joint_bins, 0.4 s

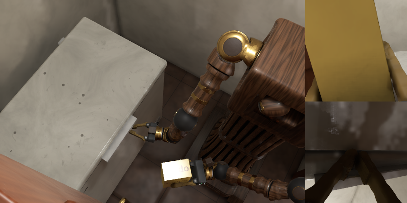R joints 53 5 -4 58 64 90 8, 361 -492 785, 41 -91 5, 91 41 0, 0. L joints 57 -3 67 69 -80 62 144, 473 -203 1025, 60 -71 37, -77 -64 0, 63. Torso joints 524. Camera 665 -163 2186, -32 -21 -93, -53 85 -1

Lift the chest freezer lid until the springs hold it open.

128 128 128 128 128 128 127 1 128 128 128 128 128 128 128 149 128
